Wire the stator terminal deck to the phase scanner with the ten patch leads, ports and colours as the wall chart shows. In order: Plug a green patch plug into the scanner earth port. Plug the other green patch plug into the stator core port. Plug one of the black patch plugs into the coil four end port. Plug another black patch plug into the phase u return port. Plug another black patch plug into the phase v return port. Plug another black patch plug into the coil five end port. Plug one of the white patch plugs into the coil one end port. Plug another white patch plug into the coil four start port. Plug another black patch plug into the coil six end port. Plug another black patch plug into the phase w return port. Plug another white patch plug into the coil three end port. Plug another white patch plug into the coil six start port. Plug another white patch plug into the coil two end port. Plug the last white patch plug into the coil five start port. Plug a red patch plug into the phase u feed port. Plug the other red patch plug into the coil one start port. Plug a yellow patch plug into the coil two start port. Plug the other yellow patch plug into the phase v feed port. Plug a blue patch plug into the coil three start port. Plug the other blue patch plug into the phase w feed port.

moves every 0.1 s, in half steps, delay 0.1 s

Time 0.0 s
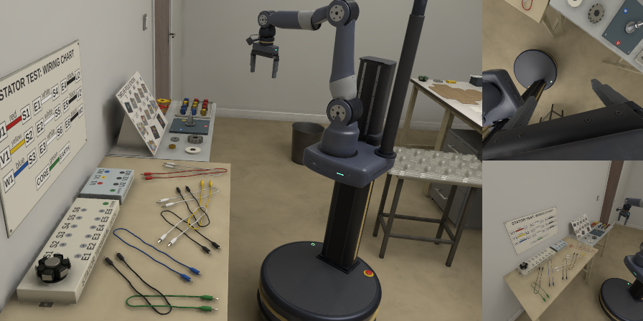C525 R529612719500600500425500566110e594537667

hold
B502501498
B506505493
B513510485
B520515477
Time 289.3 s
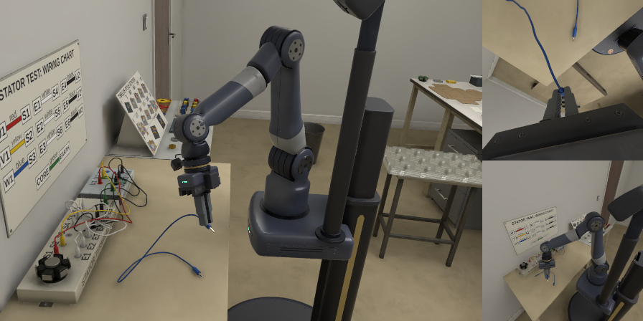C525 R485645470518594472548517586010e527549537

R397506547514494534500
R395520549514492536500
R397526549514492536500
R399528549516492536500
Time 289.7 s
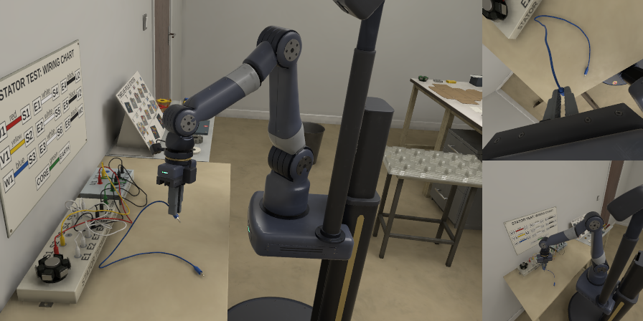C525 R466646479497598481539519590010e525549538

R399530549516492536500
R397530547518492536500
R399528547518492534500
R399528547518494534500
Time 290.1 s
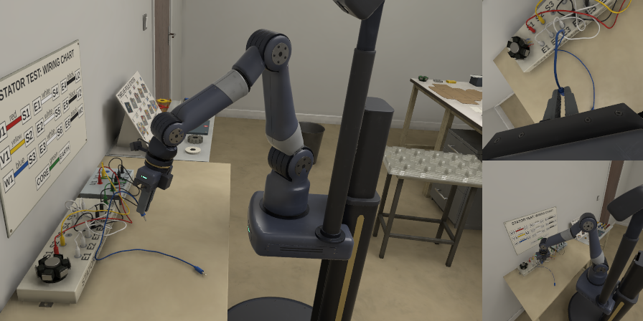C525 R440653490469595493528516595010e519552535

R397528545518494536500
R398528543520492536500
R396526541520494534500
R398526537518494530500
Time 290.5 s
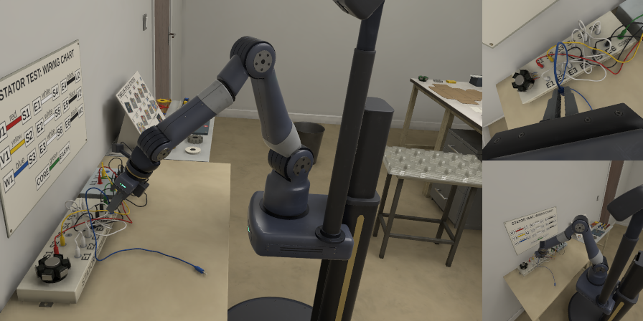C525 R418658499446584503519509598010e509556532

R400528535516496526500
R402532531514496520500
R412542525508498514500
R428550521504500510500
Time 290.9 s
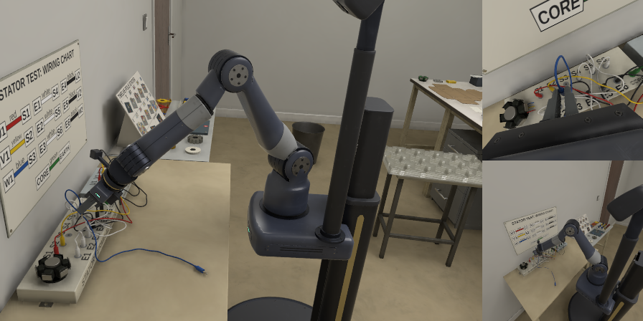C525 R396665505432573510515501599010e495565529

R452554513
R478550508
R494536504
R498522504
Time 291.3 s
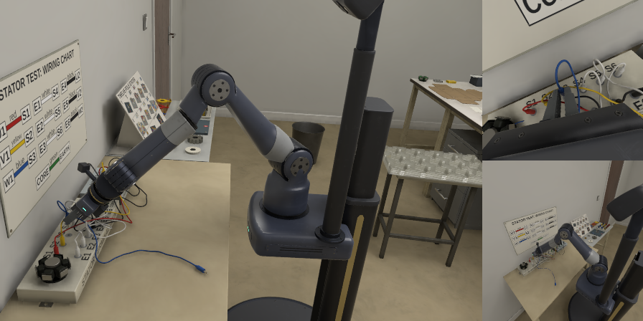C525 R387676507430571510515500599010e484575527

R500512504
R502506502
hold
hold
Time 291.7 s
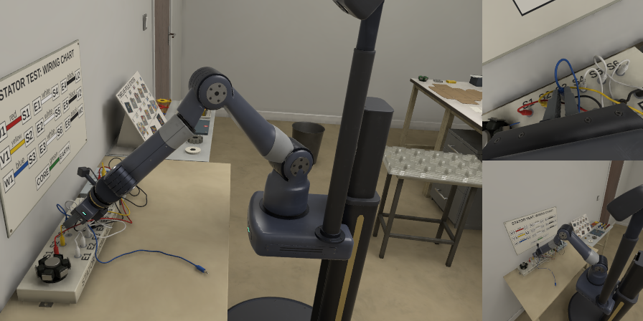C525 R386678507430571510515500599010e482577526

hold
hold
R502504500
R504510498
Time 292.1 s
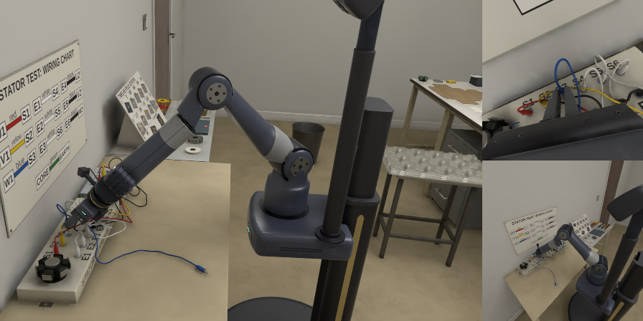C525 R386678507430571510515501599010e482577526

R504512500
R504510502
R502510502
R502510502
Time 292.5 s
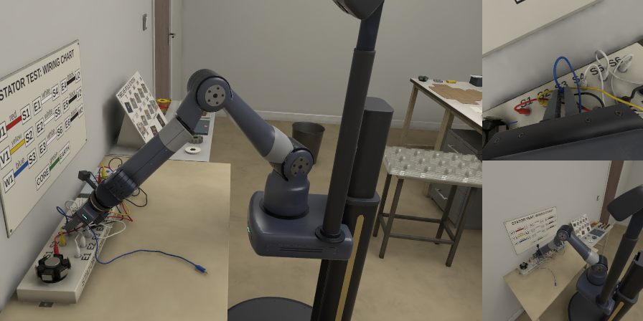C525 R387681507430571510515501599010e481579526

R502508502
hold
hold
R502512502
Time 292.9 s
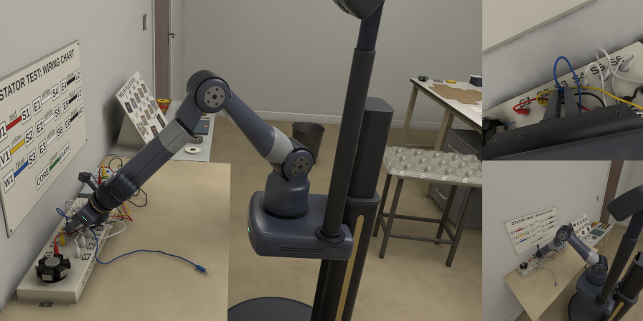C525 R386682507430570510515501599010e481579525

R502520502
R502524502
R502526502
R502526502
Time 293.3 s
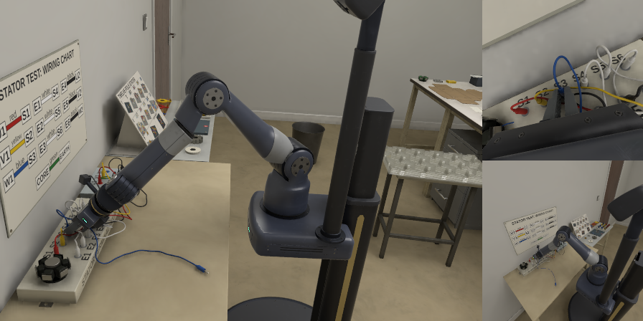C525 R386683507429570511515501599010e480580525

hold
hold
R502506502
R502498502
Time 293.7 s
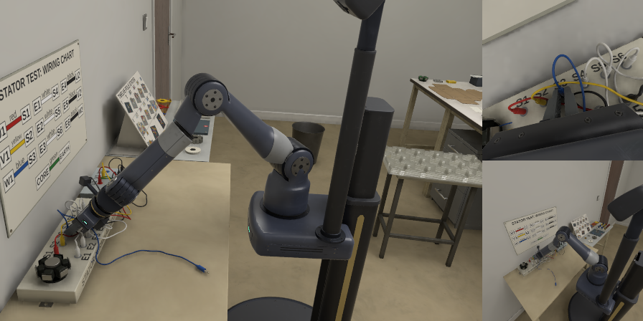C525 R386685507429570511515500599010e479581524

R502496502500498498500
hold
hold
R504496502500500500515
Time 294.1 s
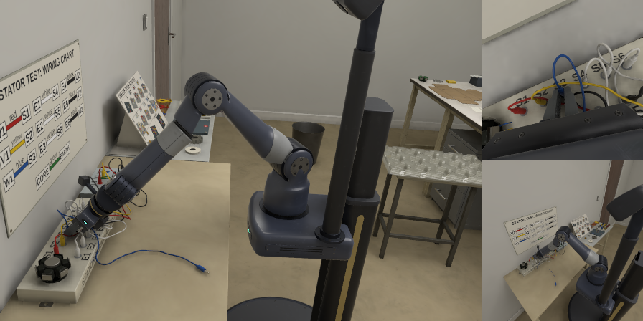C525 R386685507430571510515500599010e480581525

hold
hold
hold
R506492500
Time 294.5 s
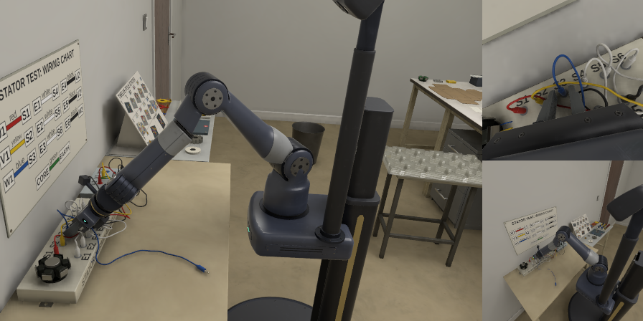C525 R387684507430571510515500599025e480581525

R516482500
R530466498
R544448494
R550432495500502502500
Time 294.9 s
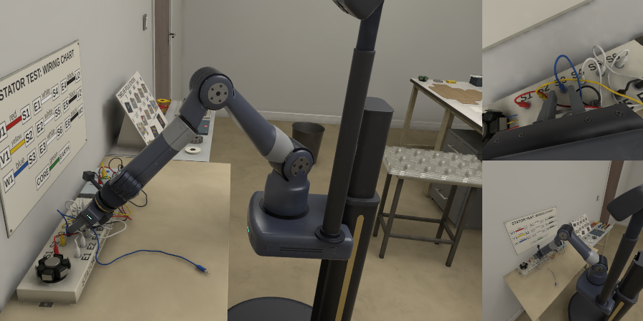C525 R390681507430571510515500599025e483577525

R548418495498504502500
R556422497494508496500
R576440499494514486500
R594464499494518474500
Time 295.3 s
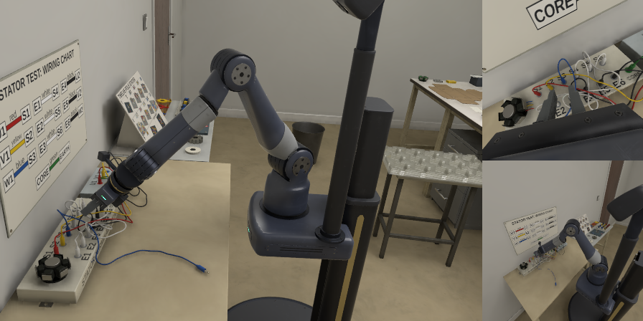C525 R403663505431572511519503598025e496565528

R608486497490520462500
R612500495487518454500
R618504493483516448500
R618506491477514444500
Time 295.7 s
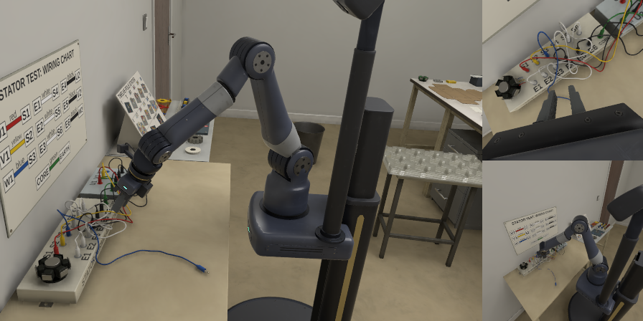C525 R427660504457589513533502594025e508557531

R616510491471512440500
R610518489469512436500
R596532487467510436500
R582542487465512438500
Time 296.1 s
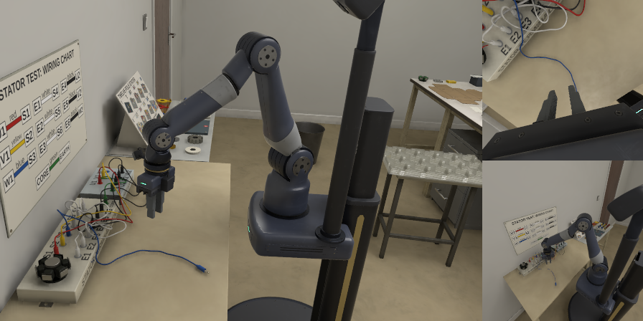C525 R451663502501600495543504590025e512554536

R568548489465514440500
R558552491465516444500
R550556491467518446500
R542556492475516454500
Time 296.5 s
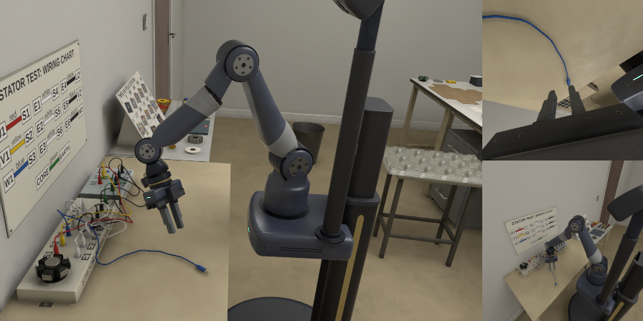C525 R466674499540586468555506583025e499560537

R532550496486510468500
R522538500494504482500
R514524502498502490500
R510516502
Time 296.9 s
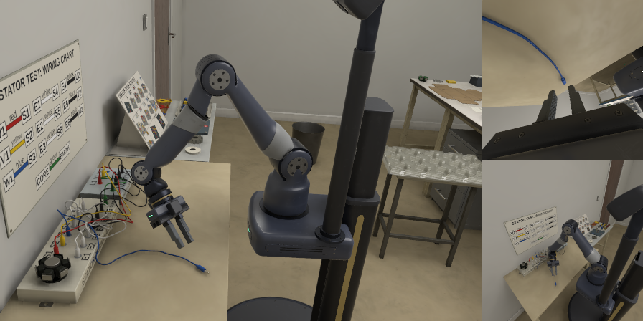C525 R472684498555572457561501579025e485571537

hold
R502502502
hold
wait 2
R510504494
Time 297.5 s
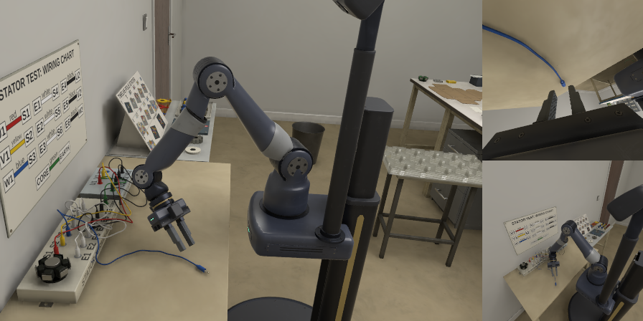C525 R473686498556571457561500579025e483573536

R520510486
R530516478
R536522472500502500500
R538530470500504500500
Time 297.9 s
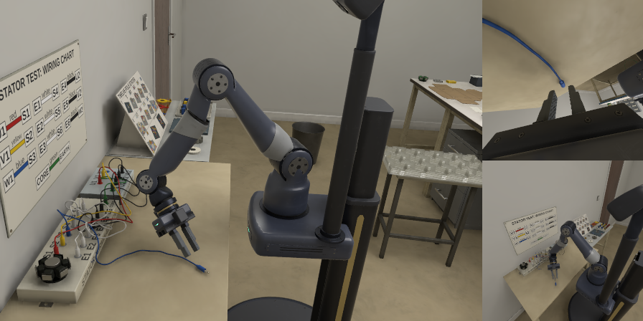C525 R477689494555571457562500579025e483573534

R534532474
R522530486
R510524496
R502512500
